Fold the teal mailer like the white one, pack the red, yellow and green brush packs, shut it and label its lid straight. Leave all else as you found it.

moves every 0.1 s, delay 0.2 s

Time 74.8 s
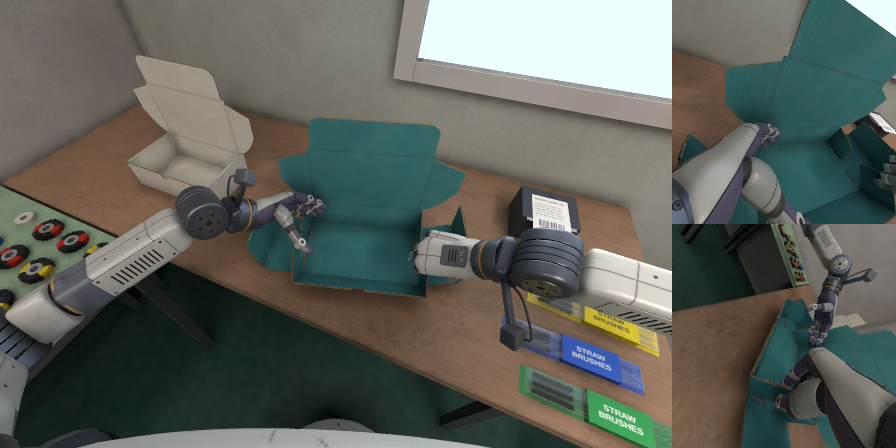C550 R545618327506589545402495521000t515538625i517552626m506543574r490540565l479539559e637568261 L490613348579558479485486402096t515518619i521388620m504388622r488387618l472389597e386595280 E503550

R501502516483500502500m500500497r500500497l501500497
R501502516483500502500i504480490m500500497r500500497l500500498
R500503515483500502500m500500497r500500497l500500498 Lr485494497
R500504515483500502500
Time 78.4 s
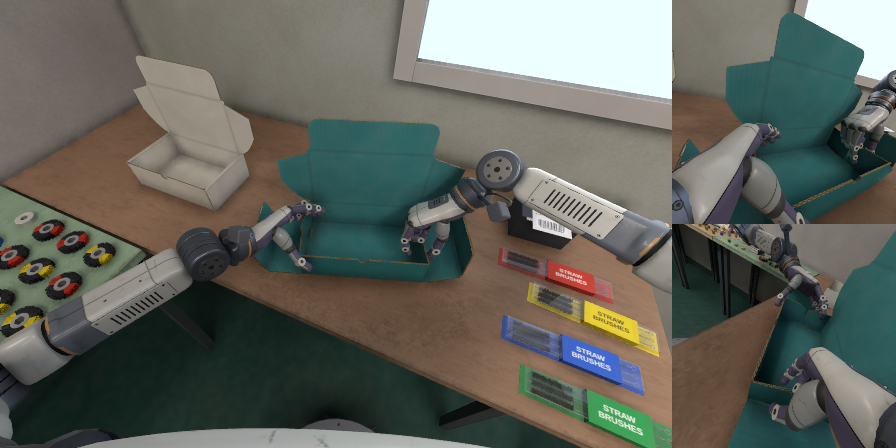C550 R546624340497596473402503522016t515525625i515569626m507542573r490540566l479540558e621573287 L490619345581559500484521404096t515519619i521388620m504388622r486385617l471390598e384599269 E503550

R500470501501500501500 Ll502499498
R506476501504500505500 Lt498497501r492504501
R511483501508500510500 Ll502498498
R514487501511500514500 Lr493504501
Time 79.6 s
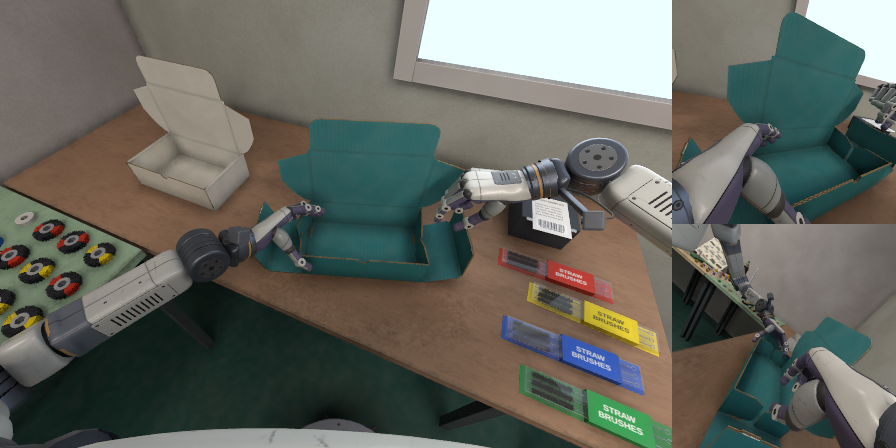C550 R556600342457590505411456513016t515525625i515569626m507543574r490540566l479539560e633570269 L489619345581558500485521403096t515518619i521388620m504388622r486385617l470385595e384600268 E503550

R503499502 Lr495505502
hold
hold
Lt498498501r496505502
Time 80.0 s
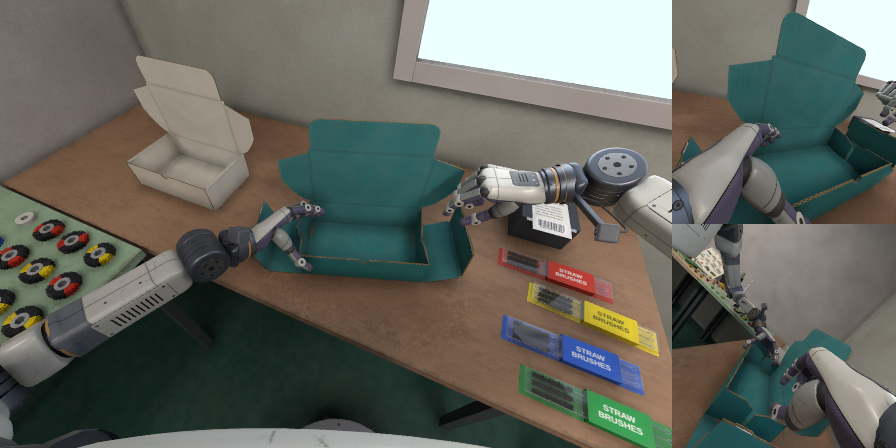C550 R558597343448584512416447508016t515525625i515569626m507543574r490540566l479539560e635571264 L489619345581558500485521403096t515518619i521388620m504388622r486386618l470385595e384600268 E503550

hold
Rt500496500i500505501m499500504r500500501
Rt500485502i500517502m499502520r500498512l501499504 Lt499497501r496504502
Rt500473501i501525501m498522542r498512540l501501526
Rt500472498i503528497m498555544r496546553l497524546
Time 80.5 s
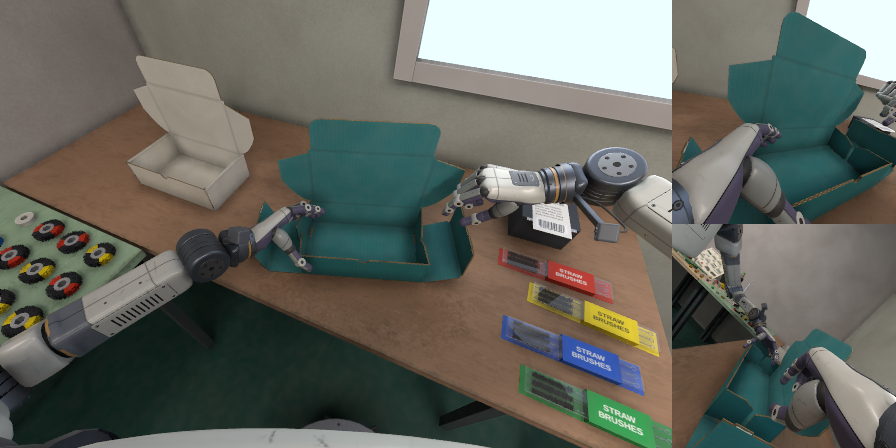C550 R558597343448585512416447508020t515522625i515572626m506543577r490540567l479539560e635571264 L489619345581558500485521403096t515519619i521388620m504388622r487387618l470385594e384600268 E503550

Rt500478496i505519496m498552527r497564538l491557538 Lr496503502
Rt500488497i505511497m500534507r499551512l492561514
Ri503504499m500517500r501521499l497535497 Lr496503501
Rr501509498l501512495
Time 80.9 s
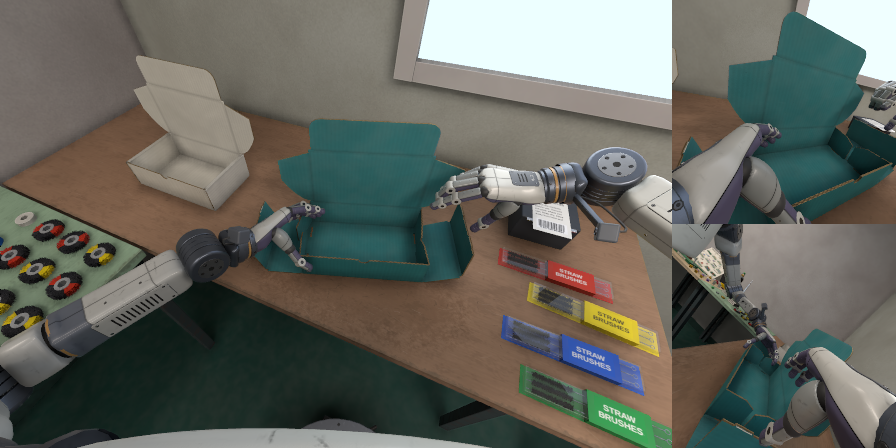C550 R558597343448585512416447508093t515491624i519603624m503594626r487592624l473578610e635571264 L489619345581558500485521403096t515519619i521388620m504388622r487387619l470385594e384600268 E503550

Rl501505497
R501501501501500501500 Lr496503501
R507506504504498506500l499506497
R513512508509497511500
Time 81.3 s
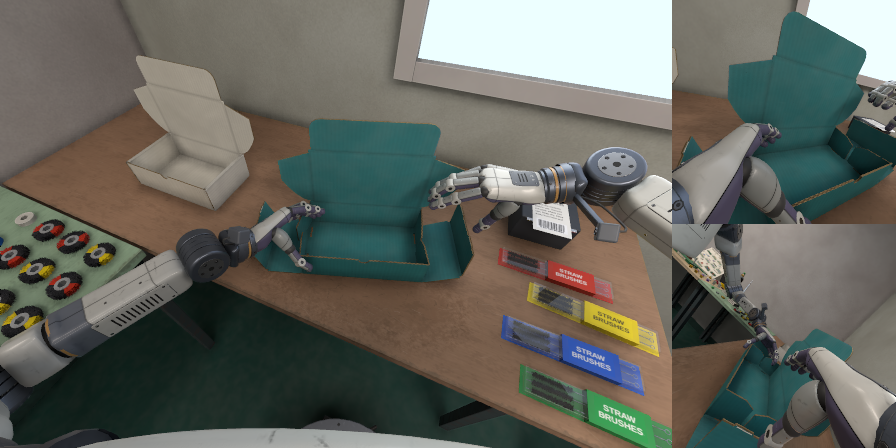C550 R558597343448584512416447508096t515488623i521606624m504606625r488607621l473600605e635571264 L489619345581558500485521403096t515519619i521388620m504388622r487387618l470385594e384600268 E503550

R515516510511496514500
R515518511510498514500e489528500
R509525514505504511500e486533499 Lr496502501
R503534517499510508500e483535497
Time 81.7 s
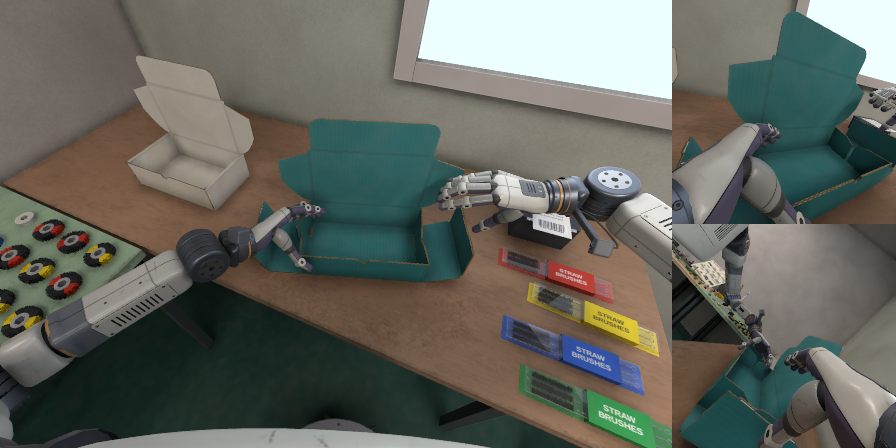C550 R563601346434573520425434497096t515488623i521606624m504606625r488607621l472605602e633577263 L489619345581558500485521403096t515519619i521388620m504388622r487387618l471385594e384600268 E503550

R499536514496509505500e481534497 Ll501498498
R496533509496506502500e481530499
R492521507494503501500
R488508508491501500500
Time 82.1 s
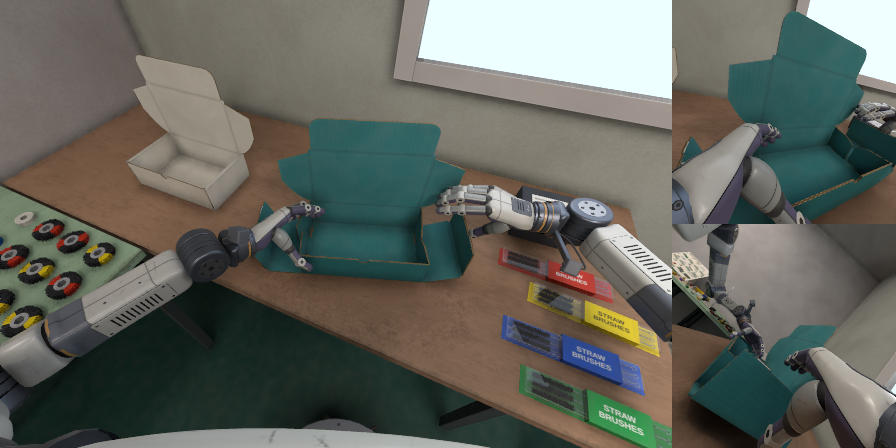C550 R564614352429566527433426505096t515488623i521606624m504606625r488607621l472605602e626591262 L489619345581558500485521403096t515519619i521388620m504388622r488387618l471385594e384600268 E503550

R486495506493500500500
R485488504 Lt499498500l501499499
R485485502
R485485501t501502501 Ll501500500
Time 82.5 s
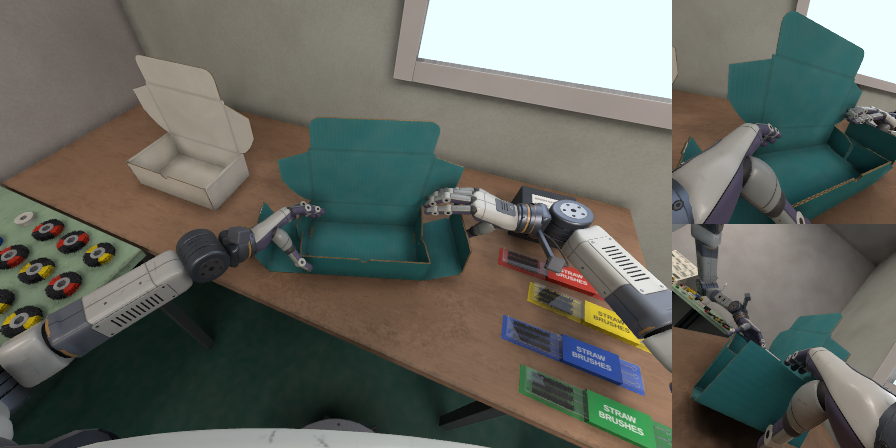C550 R559616354429567521434426513096t515486623i521606624m504606625r488607621l472605602e622595264 L489619345581558500485521403096t515519619i521388620m504388622r488387618l471384594e384600268 E503550

R483487499505498500500
R482489496510495501500t501503501 Lr496502500l501501500
R482493494513494501500
R482496494514493500500t501504501 Ll501501501
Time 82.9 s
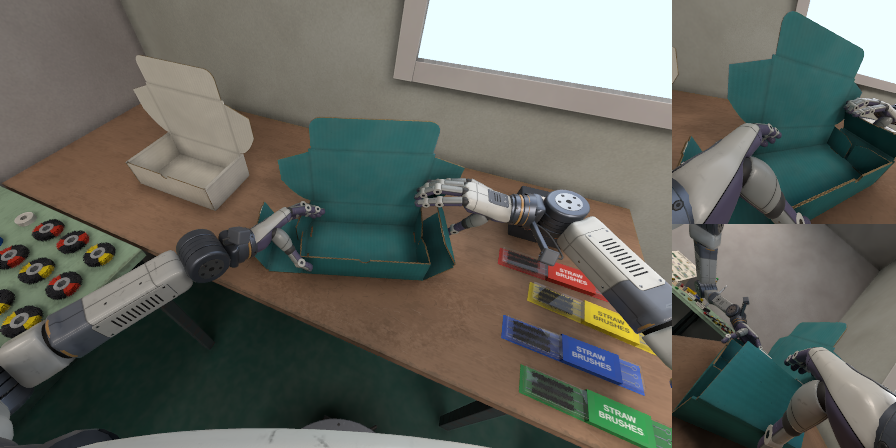C550 R552610353429567523433426508096t514486622i521606624m504606625r488607621l472605602e622594265 L489619345581558500485521403096t515518619i521388620m504388622r488387618l471384593e384600268 E503550

R482500494514493500500
R483502495513493500500t502505502 Lt499500500r495501501
R488503497508496500500e496504502 Ll501502501
R495502499503498501500
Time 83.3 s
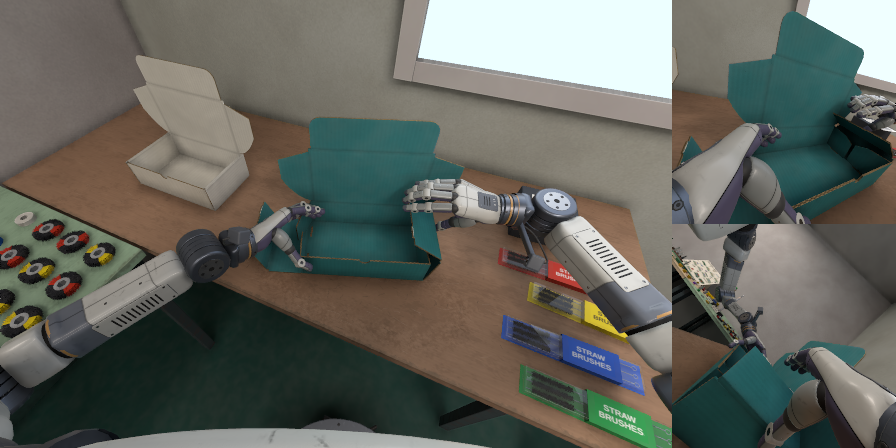C550 R545608351427561529433427487096t514487622i521606624m504606625r488607621l472605602e619598266 L489619345581558500485521403096t515518619i521388620m504388622r488387617l471384594e384600268 E503550

Rt502503501 Lt499500501l502503502
Ll503506504
Rt503502501 Ll504507505
Ll504507505
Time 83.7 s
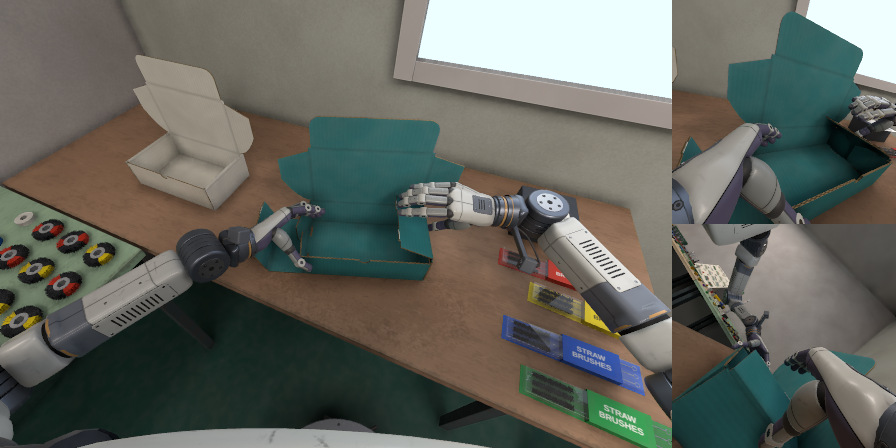C550 R543608350425559530434427481096t514488623i521606624m504606625r488607621l472605602e618599267 L489619345581558500485521403096t514520619i521388620m504388622r488387618l471384593e384600268 E503550

Lt500497501
Lr494501501
Ll504507505
R500502502t501502501i500484502m500489500r500489500l500492504 Ll504508506
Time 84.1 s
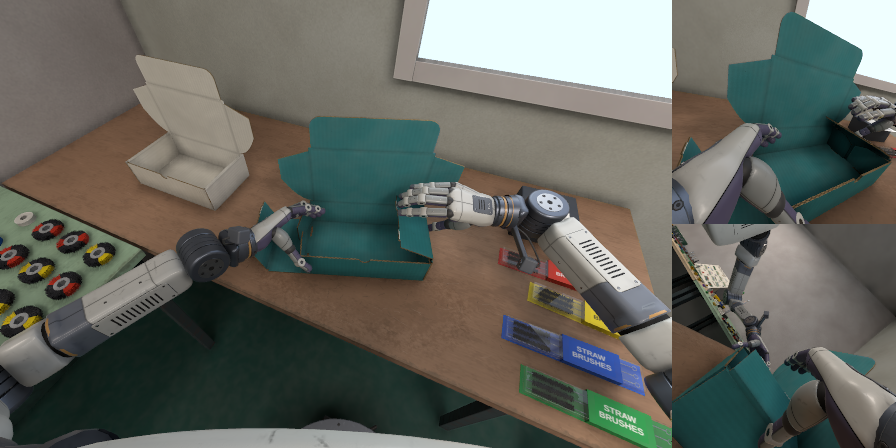C550 R543608350425559530434427481096t515488623i521606624m504606625r488607621l472605602e618599267 L489619345581558500485521403096t514520619i521388620m504388622r488388618l472386595e384600268 E503550

R501503503t501501501i500483502m500488500r500487500l500491505 Lr494500500
R502504503500499501500i500487500m500489500r500488500
R503504503500499502500i500490500m500488500r500488500l500493503 Lt501498501r493500500
R503503504500499502500i500496500m500488500r500488500l500491503
R503503504500499501500t499500500i500495500m500495500r500495500l500490502 Ll503508505
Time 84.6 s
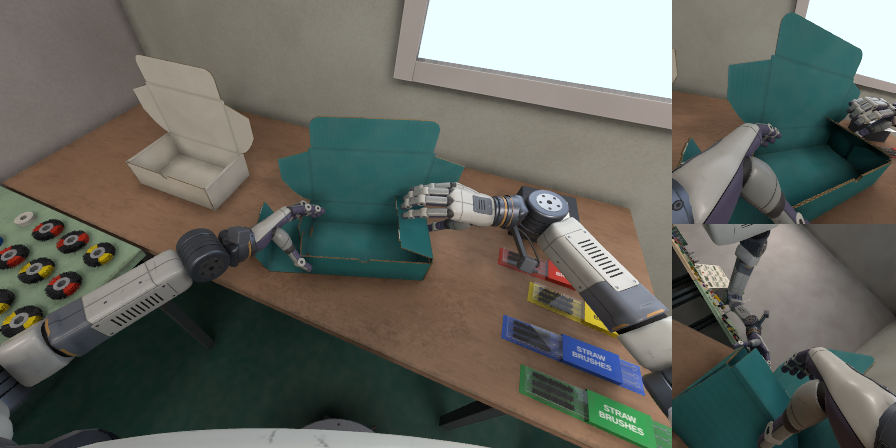C550 R544609350425559530435427480088t515489623i521589626m504594625r488594621l472596606e618599267 L489619345581558500485521404096t515520619i521388620m504388622r489388619l472387596e384600268 E503550

R504503503500498501500t499502501i500501500r500496500 Lr493499499
R504504503t500511503i500496500m500498500 Lr492499499
R503504503t500506501i500498500m500497500 Lt500497500l504508505
R502503502t500511500 Ll504509505
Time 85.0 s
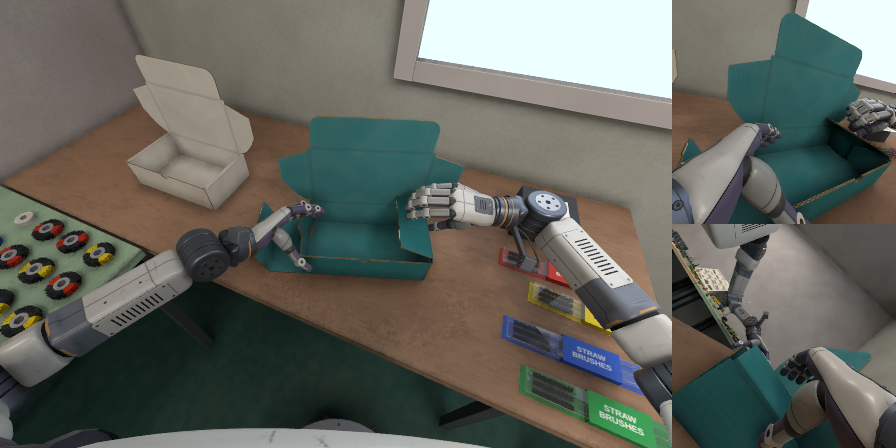C550 R545610351423557528437426479079t515490624i521583626m504585625r488584622l472585609e616600269 L489619345581558500485522404096t515520619i521388620m504388622r488388619l472388596e384600268 E503550

R501503501t500502501i500498500r500495500l500495500 Lr492498499l504509506
R501503501t500501501i500496500m500499500 Ll504509506
R501504501t500503500i500494499m500496499r500494500l500494500 Ll504510506
R501504502i500498500m500497500r500504500l500504500 Lr491498499
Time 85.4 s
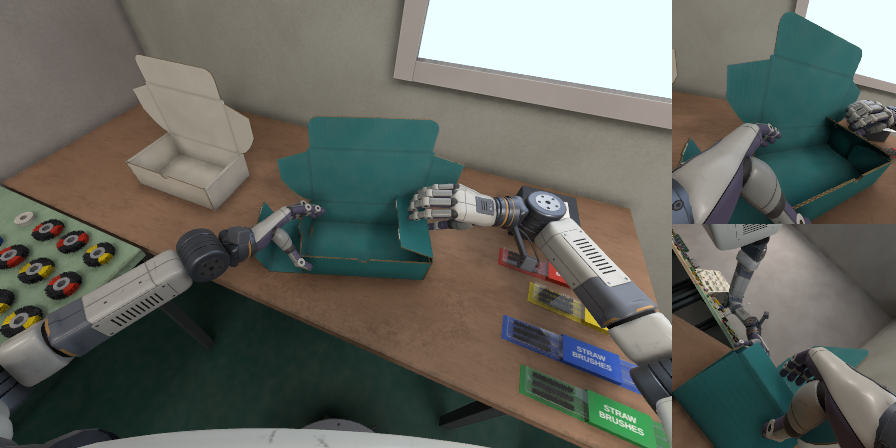C550 R546611352423557528437425479067t515500626i521581626m504583626r488581622l472583609e616600269 L489619345581558500485522404096t515518619i521388620m504388622r488388618l472388596e384600268 E503550

R501504502500501498500i500498500m500498500r500498500l500498500 Lt499501500
R500503502500501496500i500498500m500498500r500496500l500496500 Lr491497499
R498503501499502494500t500502500i500501500m500500499r500501500l501500500 Lt499501500l504510506
R496503502499504490500t500504500i500501500r500506500l500506500 Lr491497499
